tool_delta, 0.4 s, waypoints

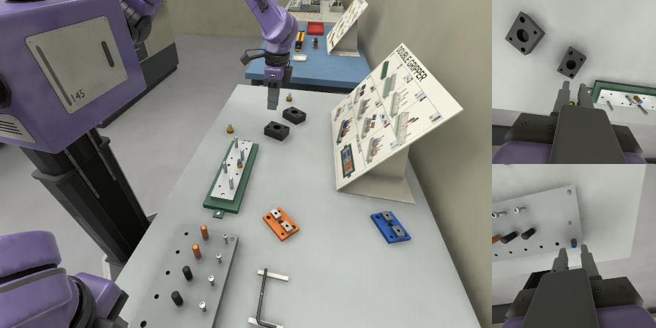R -180 383 55, 0 100 -1, -24 -1 -97, 27. L 83 349 656, 0 100 0, -27 0 -96, 19. Base. Camera 471, 0 68 73, 100 0 0

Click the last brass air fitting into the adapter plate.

R500499512500500499500 L500500500 B500500500
